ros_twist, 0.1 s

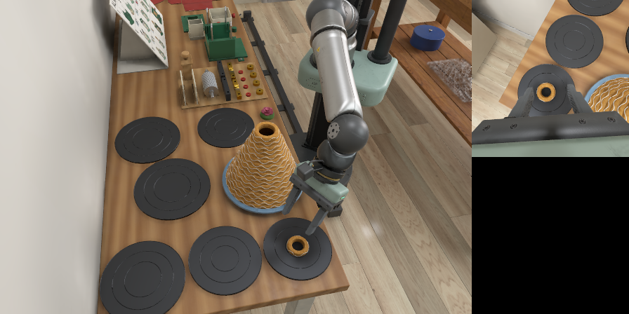R 792 167 928, 45 -15 -88, -32 -95 0, 59. Camera 1236 255 1621, -58 -33 -75, -49 87 0

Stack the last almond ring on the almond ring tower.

twist: {linear: {x: 0.024, y: 0.032, z: -0.175}, angular: {x: 0.12, y: 0.32, z: 0.22}}
gripper: {position: 0.059}
